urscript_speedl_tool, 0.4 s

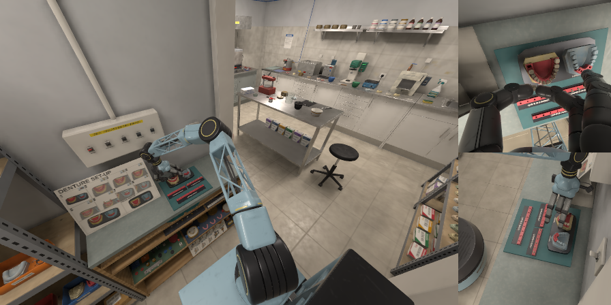R -428 834 720, 13 98 11, 89 -17 42, 3, tips 0 -15 158, 30 98 176, 0 12 160, -30 94 176. Camera 914, 0 64 77, 100 0 0

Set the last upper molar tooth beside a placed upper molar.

speedl(in_tool([0.071, -0.015, 0.019, 0.01, 0.16, -0.75]), a=5)
rq_move(255)
set_thumb([0.000, 0.000, 0.000])
set_index([0.000, 0.000, 0.000])
set_middle([0.000, 0.000, 0.000])
set_ring([0.000, 0.000, 0.000])
